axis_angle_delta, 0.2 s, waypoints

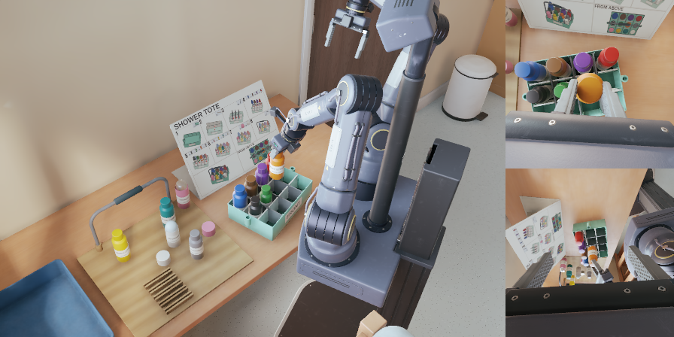R 279 -443 470, 8 38 -92, -98 21 0, 110. L 353 -101 241, 40 -16 -90, -38 -93 0, 35. Base. Camera -168 1067 1412, 33 -63 -70, -89 -46 0

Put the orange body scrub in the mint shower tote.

right position: 0.0 0.0 0.0
left position: -0.1 0.1 -5.0; rotation: 0.04 0.98 0.19 0.1; gripper: 2.3
base: 0.0 0.0 0.0
